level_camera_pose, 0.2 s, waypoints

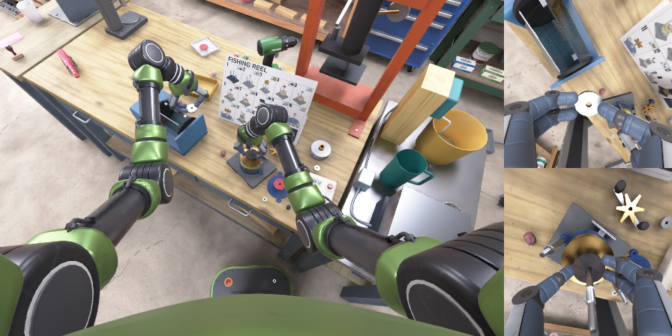R -3 794 473, 4 100 0, 99 -4 -12, 38, tips 0 -28 145, 12 28 146, -12 27 146. L -216 663 582, 0 100 0, 94 0 33, 24, tips 0 21 128, 12 -20 131, -12 -21 130. Base. Camera 1802, 0 89 46, 100 0 0
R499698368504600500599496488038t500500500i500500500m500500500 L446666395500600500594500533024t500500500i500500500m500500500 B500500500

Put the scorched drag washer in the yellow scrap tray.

R499689368504600499599496488023t500514497i500489498m500490497 L446666395500600500594500533009t500492496i500506497m500506497
